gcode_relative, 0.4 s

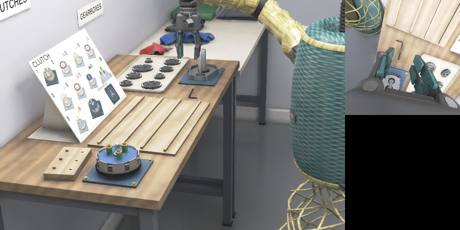R 482 -413 166, 3 7 -100, 94 -34 0, 50. Base. Camera 714 1639 793, -7 -92 -39, -100 9 -3

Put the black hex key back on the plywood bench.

G91 G1 X-0.4 Y-0.5 Z18.2
